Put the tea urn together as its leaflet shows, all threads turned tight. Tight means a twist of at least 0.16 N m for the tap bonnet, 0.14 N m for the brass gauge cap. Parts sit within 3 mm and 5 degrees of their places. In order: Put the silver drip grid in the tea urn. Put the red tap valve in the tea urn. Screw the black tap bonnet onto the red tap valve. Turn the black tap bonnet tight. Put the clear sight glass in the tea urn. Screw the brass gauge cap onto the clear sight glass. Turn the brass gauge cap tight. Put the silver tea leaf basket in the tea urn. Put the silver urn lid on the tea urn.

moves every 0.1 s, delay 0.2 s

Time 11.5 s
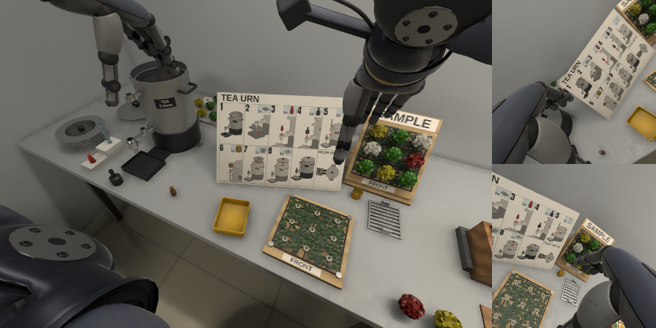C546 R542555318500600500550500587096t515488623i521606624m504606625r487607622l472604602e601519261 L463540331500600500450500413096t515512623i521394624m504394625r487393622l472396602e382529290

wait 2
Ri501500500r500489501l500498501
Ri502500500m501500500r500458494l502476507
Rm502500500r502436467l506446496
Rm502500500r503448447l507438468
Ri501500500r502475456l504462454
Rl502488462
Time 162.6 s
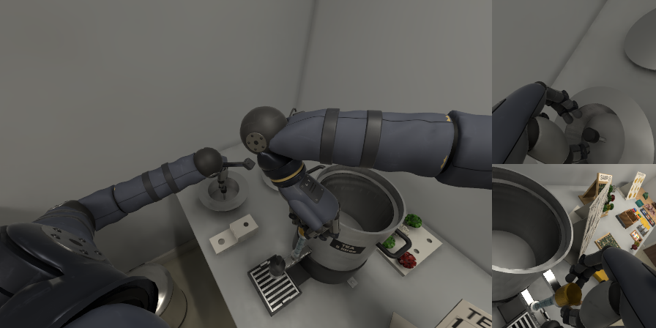C546 R532601304500600499584500446029t513524624i524569626m507567624r490542558l478541553e577539282 L482646370500600500501500400033t515477625i524429626m506429625r490460566l479461559e410606308

Rt501502499i500498499m499500500
Rt501510497i499494498m499495499r500500499l500500499
Rt502519494i498490497m499491497r500500497l500500497
Rt502522493i498488496m500490496
Rm500492497r500500497l501500497
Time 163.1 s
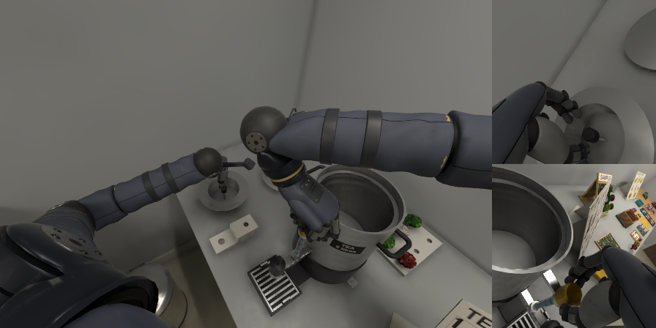C546 R532601304500600499584500446025t515526624i524566625m506568625r490540566l479539559e577539282 L482646370500600500501500400033t515477625i524429626m506429625r490460566l479461559e410606308

Rt502517495i499490497m500494498r500500497
R500499500500499500500t502515496i499491498m500495499l501501498
R500499500500506500500r500500497l500500498
R500500500501518500500l500500498
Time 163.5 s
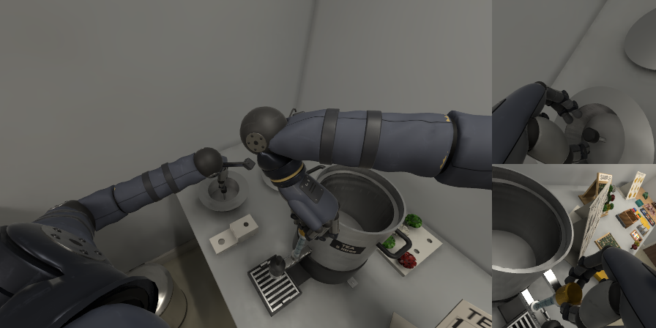C546 R532601304500600499584500446022t515528624i524565625m506565624r490540561l479540555e577539282 L482646370500600500501500400033t515477625i524429626m506429625r490460566l479461559e410606308

R501500500500524500500r500501497l500500498
R500500499500526500500t504516496i498490497m500493497l500501498
R500500499500526500500t506519495i498490497m500492497
R500500499500526500500t509521494i497489496m500491496r499501498l500501499
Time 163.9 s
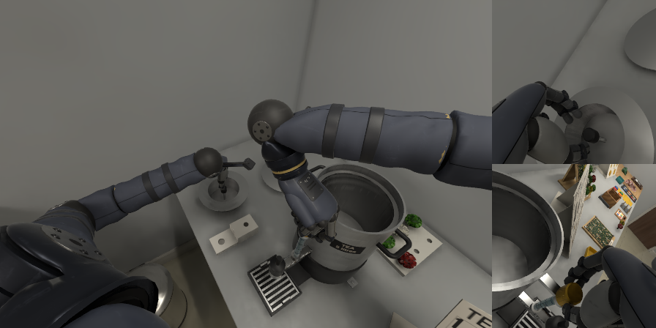C546 R532601304500600500567500425022t511528624i524564626m506566625r491540558l479540553e578540282 L482646370500600500501500400033t515477625i524429626m506429625r490460566l479461559e410606308

R500499500500527500500i498488496l500501499e510500496
R501499500500527500500t511521494r499501499
R501500500500526501500t512521493i497488496r500502499
R500500500500526501500e515512496
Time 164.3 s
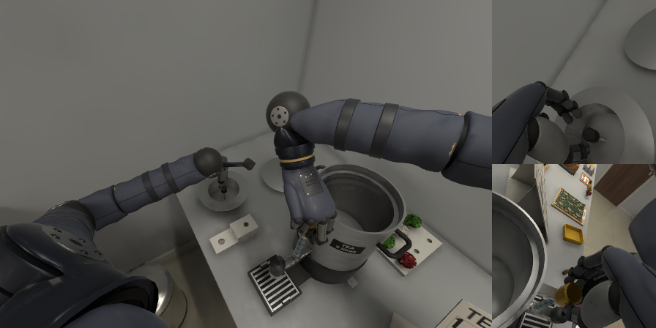C546 R532601304501600500532500405021t509529623i525564625m506565624r490541556l478541551e581542281 L482646370500600500501500400033t515477625i524429626m506429625r490460566l479461559e410606308

R500499500500519500500e512513497
Rt514521494i497487496
R502500500
Rt516521494i497486496
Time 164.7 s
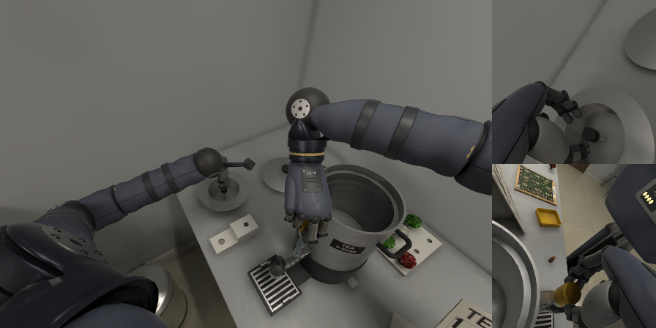C546 R532601304500600499501499400020t508530623i524565625m506564624r490543556l478542551e586545280 L482646370500600500501500400033t515477625i524429626m506429625r490460566l479461559e410606308

Rt516522492i497485495
Rt517523492m499492497
Ri497484494
R503500500500505500500t517524491
R503500500500512500500m500494498
